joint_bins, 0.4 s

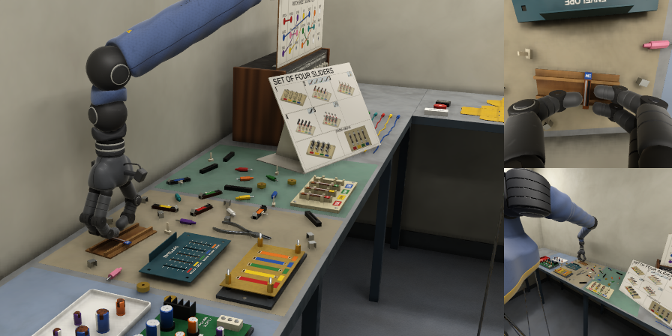R joints 81 25 -113 53 -63 9 71, 953 -308 883, -1 0 -100, 63 78 0, 17, tips 0 -21 159, 15 18 160, -15 18 160. Torso joints 925. Base. Camera 902 998 1465, -18 -93 -32, -98 18 2

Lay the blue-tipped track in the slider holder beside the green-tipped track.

126 128 128 126 129 128 127 27 128 128 128 128 128 128 128 128 128 128 128 128 128
